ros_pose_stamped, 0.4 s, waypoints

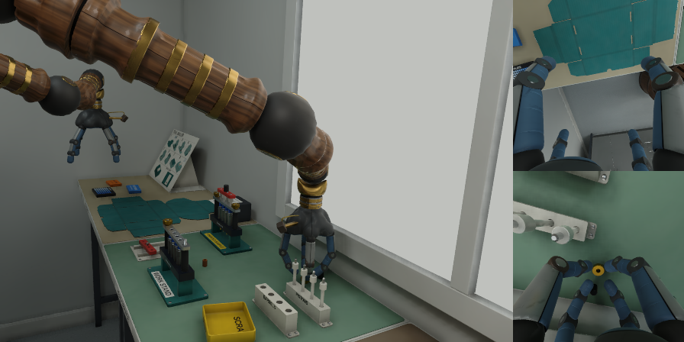R 739 -469 40, 0 0 -100, 90 44 0, 38, tips 0 -29 179, 29 0 179, 0 29 179, -28 0 179. L 823 446 240, 0 0 -100, 0 -100 0, 195, tips 0 110 179, 110 0 179, 0 -110 179, -110 0 179. Camera -233 -817 520, 87 46 -20, 47 -88 4
right_pose: {position: {x: 0.7386, y: -0.4688, z: 0.0398}, orientation: {x: 0.529, y: 0.849, z: 0.000, w: 0.000}}
right_gripper: {position: 0.0381}
right_thumb: {thumb_x: 0.0000, thumb_y: -0.0288, thumb_z: 0.1792}
right_index: {index_x: 0.0286, index_y: 0.0000, index_z: 0.1791}
right_middle: {middle_x: -0.0001, middle_y: 0.0289, middle_z: 0.1786}
right_ring: {ring_x: -0.0284, ring_y: 0.0004, ring_z: 0.1789}
left_pose: {position: {x: 0.8233, y: 0.4460, z: 0.2399}, orientation: {x: -1.000, y: 0.000, z: 0.001, w: 0.001}}
left_gripper: {position: 0.1954}
left_thumb: {thumb_x: 0.0000, thumb_y: 0.1097, thumb_z: 0.1789}
left_index: {index_x: 0.1098, index_y: 0.0000, index_z: 0.1788}
left_middle: {middle_x: 0.0000, middle_y: -0.1098, middle_z: 0.1788}
left_ring: {ring_x: -0.1098, ring_y: 0.0000, ring_z: 0.1788}

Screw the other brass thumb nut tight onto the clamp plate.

right_pose: {position: {x: 0.7381, y: -0.4684, z: 0.0204}, orientation: {x: 0.529, y: 0.849, z: 0.000, w: 0.000}}
right_gripper: {position: 0.0379}
right_thumb: {thumb_x: 0.0000, thumb_y: -0.0289, thumb_z: 0.1792}
right_index: {index_x: 0.0285, index_y: -0.0002, index_z: 0.1792}
right_middle: {middle_x: -0.0001, middle_y: 0.0290, middle_z: 0.1786}
right_ring: {ring_x: -0.0285, ring_y: 0.0004, ring_z: 0.1789}
left_pose: {position: {x: 0.8233, y: 0.4460, z: 0.2398}, orientation: {x: -1.000, y: 0.000, z: 0.000, w: 0.000}}
